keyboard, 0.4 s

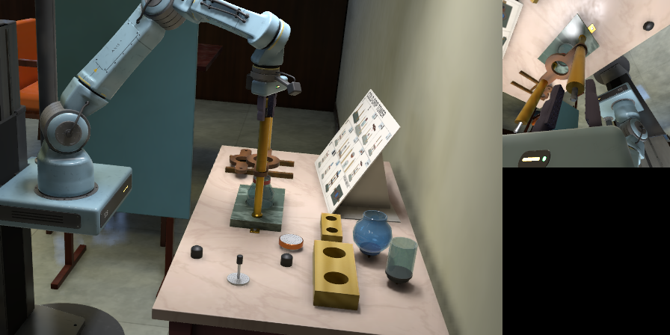R 57 409 1479, 0 100 0, -53 0 -85, 35. Camera 702, 3 35 94, 100 -7 0

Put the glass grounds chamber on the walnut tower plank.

> d5 r28 s8
